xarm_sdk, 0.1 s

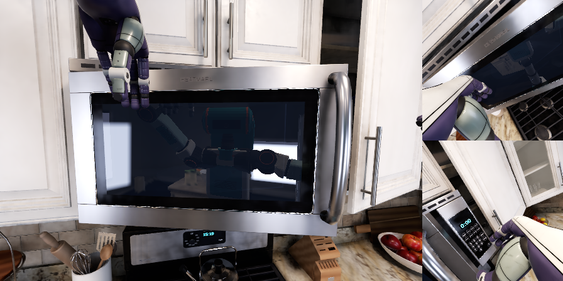R 325 -415 1674, 81 43 -41, 47 -88 0, 56, tips 15 12 122, 21 83 123, 4 83 123, -12 84 120, -28 84 106. L 395 50 1706, 0 0 -100, -100 0 0, 93, tips 15 10 122, 21 -103 119, 4 -105 123, -13 -106 119, -28 -101 98. Camera 117 -17 1665, 98 -18 -9, -18 -98 0
right.set_servo_cartesian([325.4, -415.5, 1673.8, 179.7, -66.1, 28.5])
right.set_gripper_position(514)
right.move_thumb(14.7, 11.8, 122.2)
right.move_index(20.8, 82.8, 123.3)
right.move_middle(3.8, 83.4, 123.1)
right.move_ring(-12.4, 84.0, 119.5)
right.move_little(-27.9, 84.3, 105.8)
left.set_servo_cartesian([394.6, 50.4, 1706.4, -179.9, 0.0, -90.0])
left.set_gripper_position(850)
left.move_thumb(15.0, 9.7, 122.0)
left.move_index(21.3, -103.4, 119.1)
left.move_middle(4.0, -104.9, 122.9)
left.move_ring(-12.6, -105.6, 119.4)
left.move_little(-28.4, -101.5, 98.4)

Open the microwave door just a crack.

finish()
